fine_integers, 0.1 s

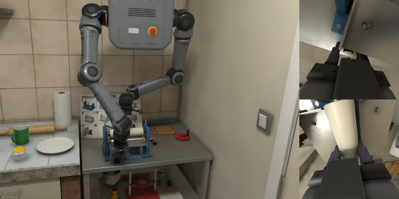R 21 61 114, 0 0 -100, 99 13 0, 51. L -119 120 13, 38 11 -92, 29 -96 0, 48. Base. Camera -1437 147 761, 95 -14 -29, -14 -99 4
2127,6144,11357,20700,23573,-37,5141,-11906,12050,1343,-29932,-4440,-6136,4808,0,0,0

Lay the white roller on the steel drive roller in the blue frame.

2068,6226,11446,20678,23583,-36,7241,-11976,12125,1365,-29931,-4436,-6136,808,-13,21,0
